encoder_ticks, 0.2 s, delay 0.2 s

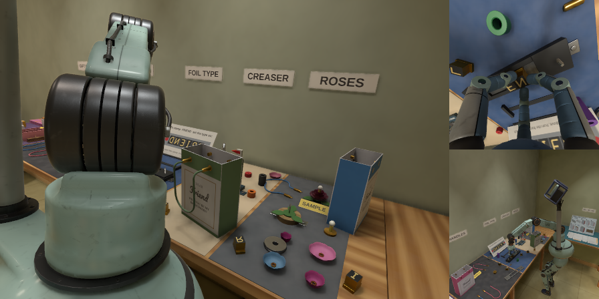R joints -50 57 62 -9 59 24, 397 488 49, -1 -5 -100, 86 51 -3, 22, tips 0 -23 146, 12 7 144, -18 11 146. Torso joints 279. Base. Camera -203 -272 396, 82 49 -31, 53 -85 5
1480,2701,2752,1948,2716,2322,22,0,-23,146,12,7,144,-18,11,146,279,0,0,2048

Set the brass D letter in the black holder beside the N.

1484,2513,3017,1934,2523,2346,41,0,-29,146,24,13,146,-25,15,146,279,0,0,2048
